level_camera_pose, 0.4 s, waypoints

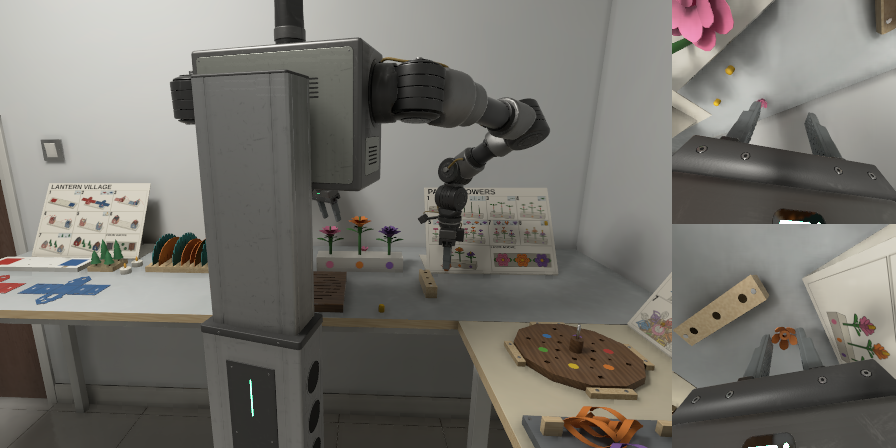R 344 416 1160, 0 100 0, 35 0 94, 34. L -19 321 1416, 25 94 22, -66 0 75, 62. Base. Camera 474, 0 24 97, 100 1 0
R586604540500600500535500594034 L495580604525594522434500575062 B500500500

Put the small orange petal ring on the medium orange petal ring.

R559578553499600500508500600032
